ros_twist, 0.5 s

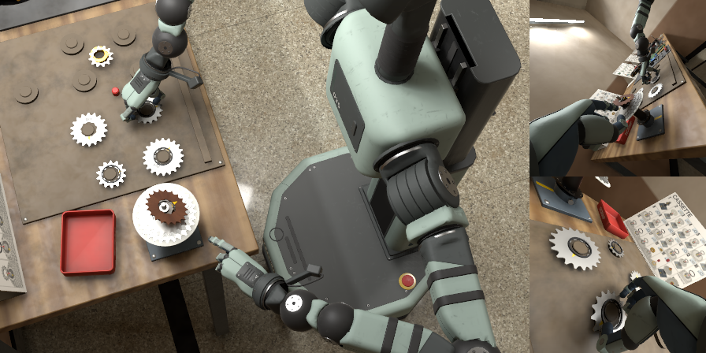R 481 -225 868, 0 0 -100, 94 34 0, 30, tips 13 10 91, 13 69 91, 6 36 62, -8 34 55. L 419 182 980, 26 -39 -88, -49 73 -47, 0, tips 26 -54 92, 23 -92 103, 4 -32 66, -8 -32 50. Base. Camera 509 588 2453, -13 -35 -93, -95 32 1

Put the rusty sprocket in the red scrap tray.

right_twist: {linear: {x: 0.000, y: 0.000, z: 0.000}, angular: {x: 0.00, y: 0.00, z: 0.00}}
right_gripper: {position: 0.030}
right_thumb: {thumb_x: 0.000, thumb_y: 0.000, thumb_z: 0.000}
right_index: {index_x: 0.000, index_y: 0.000, index_z: 0.000}
right_middle: {middle_x: 0.000, middle_y: 0.000, middle_z: 0.000}
right_ring: {ring_x: 0.000, ring_y: 0.000, ring_z: 0.000}
left_twist: {linear: {x: 0.000, y: 0.000, z: 0.000}, angular: {x: 0.00, y: 0.00, z: 0.00}}
left_gripper: {position: 0.081}
left_thumb: {thumb_x: -0.019, thumb_y: 0.079, thumb_z: -0.005}
left_index: {index_x: -0.002, index_y: 0.001, index_z: -0.001}
left_middle: {middle_x: 0.001, middle_y: -0.096, middle_z: 0.034}
left_ring: {ring_x: 0.000, ring_y: -0.002, ring_z: 0.008}
cmd_vel: {linear: {x: 0.000, y: 0.000}, angular: {z: 0.000}}
